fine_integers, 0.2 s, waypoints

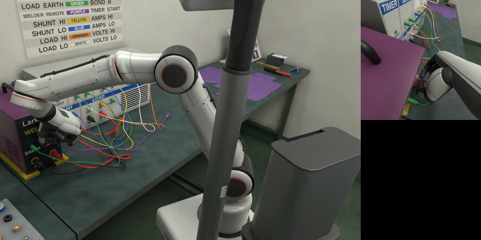R 516 443 107, 26 29 -92, 36 -92 -18, 0, tips 23 53 154, 26 78 157, 9 64 89, -14 62 79, -31 60 72. Base. Camera -440 486 717, 75 -44 -49, -47 -88 8
51597,44300,10664,-28207,-4825,-4593,0,2295,5330,15404,2605,7802,15660,944,6399,8902,-1423,6161,7901,-3145,5958,7159,0,0,0

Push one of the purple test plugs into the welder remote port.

52514,44671,10694,-28311,-4464,-4644,0,2893,7713,14012,3106,5590,14253,944,6399,8916,-1439,6182,7879,-3084,5947,7175,15,4,-6
